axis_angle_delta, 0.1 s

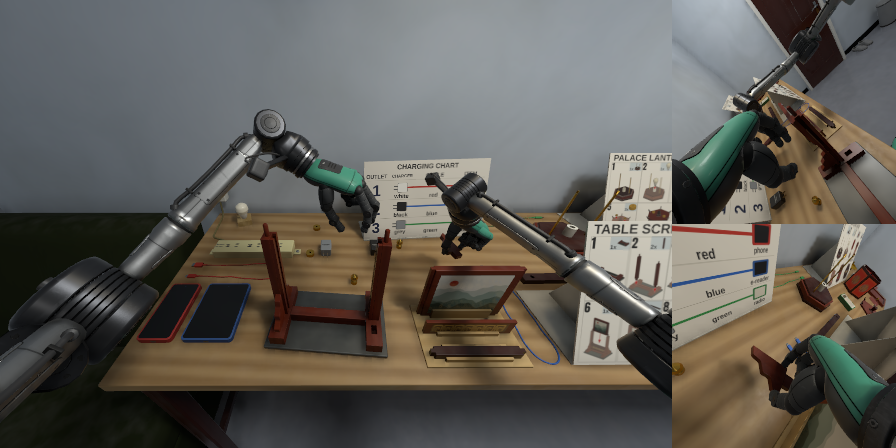R 615 -316 908, 6 13 -99, 38 -92 -9, 26, tips 15 18 124, 15 72 125, 7 44 64, -10 41 57, -22 41 52. L 512 -32 1061, -3 -25 -97, 19 95 -26, 33, tips 15 -23 124, 24 -70 125, 6 -71 125, -10 -40 66, -22 -39 60. Base. Head 0 30. Camera 136 0 1335, 81 0 -59, 0 -100 0

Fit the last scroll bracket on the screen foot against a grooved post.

right position: -1.1 0.8 5.0; rotation: 0.96 -0.17 0.24 8.4; gripper: 1.0; thumb: 0.1 1.6 -0.3; index: 0.2 -1.6 -0.4; middle: 0.0 0.0 0.0; ring: -0.1 0.1 -0.1; little: 0.0 0.1 -0.1
left position: -0.1 -4.4 2.1; rotation: -0.81 -0.57 -0.12 6.2; gripper: 3.3; thumb: 0.0 0.0 0.0; index: 0.0 0.0 0.0; middle: 0.0 0.0 0.0; little: 0.0 0.0 0.0
